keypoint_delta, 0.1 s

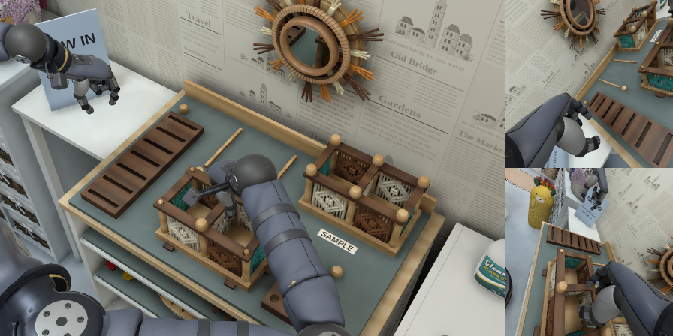R -43 947 713, 0 100 0, -40 0 92, 22, tips 15 21 125, 15 73 126, 6 43 74, -10 40 66, -21 39 60. L -312 914 955, 0 100 0, -85 0 -53, 21, tips 15 -22 125, 15 -72 126, 6 -43 74, -10 -40 66, -21 -39 60. Base. Camera 1931, 1 76 65, 100 -1 0

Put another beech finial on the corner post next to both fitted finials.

R552502488t500500500i500500500m500500500r500500500l500500500 L500500500504501502496501497t500500500i500500500m500500500r500500500l500500500
